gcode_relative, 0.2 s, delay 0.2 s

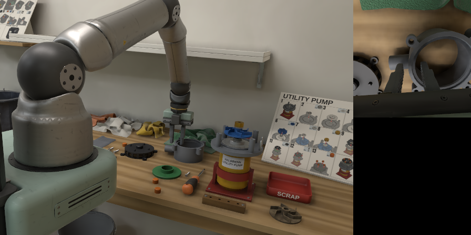R 651 70 63, 0 0 -100, 26 -97 0, 30. Base. Camera -325 -480 448, 84 48 -25, 51 -86 7

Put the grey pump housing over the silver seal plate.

G91 G1 X0.0 Y-0.1 Z0.4 A0.0 B0.0 C-0.2 S0.0
